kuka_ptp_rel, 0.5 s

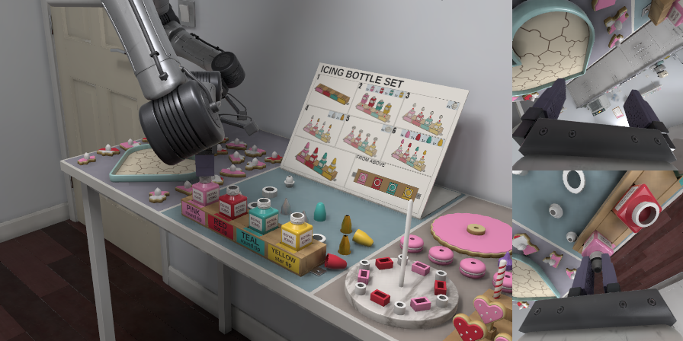R joints 30 32 -96 124 -153 90 -93, 186 -80 116, 0 0 -100, 15 -99 0, 16. L joints -21 45 -30 122 75 -80 34, 113 180 140, -50 -59 -64, 19 -79 59, 94. Torso joints 692. Base. Camera 363 -1196 570, -6 92 -38, 100 6 0

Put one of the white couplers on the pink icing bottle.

R: PTP_REL {A1 -0.04, A2 -0.07, A3 -0.03, A4 -0.13, A5 -0.05, A6 -0.06, A7 0.00}
R: GRIP(38.3)
